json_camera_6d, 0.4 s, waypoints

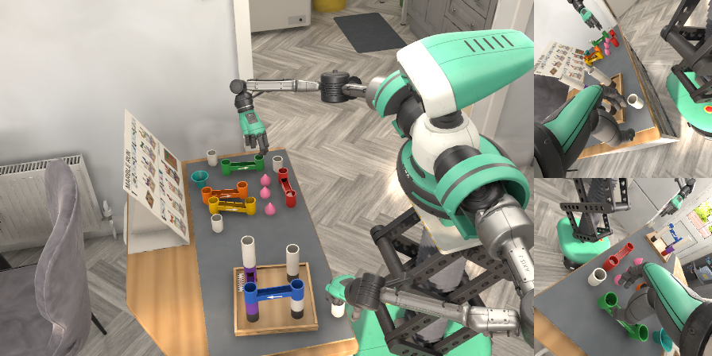R -30 -107 1857, 3 77 64, 44 56 -70, 46, tips 15 16 124, 24 78 126, 7 77 125, -10 41 66, -21 39 60. L 200 320 1306, 3 76 64, 35 59 -72, 46, tips 15 -16 124, 24 -77 125, 6 -78 125, -10 -41 66, -22 -39 59. Base. Camera 1942, -4 -76 -64
{"right": {"position": [-0.030, -0.107, 1.857], "rotation": [0.899, -0.303, 0.315, 0.436, 0.564, -0.701], "gripper": 0.046, "thumb": [0.015, 0.016, 0.124], "index": [0.024, 0.078, 0.126], "middle": [0.007, 0.077, 0.125], "ring": [-0.010, 0.041, 0.066], "little": [-0.021, 0.039, 0.060]}, "left": {"position": [0.200, 0.320, 1.306], "rotation": [0.935, -0.252, 0.249, 0.353, 0.594, -0.723], "gripper": 0.046, "thumb": [0.015, -0.016, 0.124], "index": [0.024, -0.077, 0.125], "middle": [0.006, -0.078, 0.125], "ring": [-0.010, -0.041, 0.066], "little": [-0.022, -0.039, 0.059]}, "base": [0.000, 0.000, 0.000]}

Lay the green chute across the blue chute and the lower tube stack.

{"right": {"position": [-0.029, -0.088, 1.874], "rotation": [0.899, -0.310, 0.310, 0.437, 0.565, -0.701], "gripper": 0.046, "thumb": [0.015, 0.016, 0.124], "index": [0.024, 0.078, 0.126], "middle": [0.007, 0.076, 0.125], "ring": [-0.010, 0.041, 0.065], "little": [-0.021, 0.040, 0.059]}, "left": {"position": [0.200, 0.320, 1.306], "rotation": [0.935, -0.252, 0.249, 0.353, 0.594, -0.723], "gripper": 0.046, "thumb": [0.015, -0.016, 0.124], "index": [0.024, -0.077, 0.125], "middle": [0.006, -0.077, 0.125], "ring": [-0.010, -0.041, 0.066], "little": [-0.021, -0.039, 0.059]}, "base": [0.000, 0.000, 0.000]}
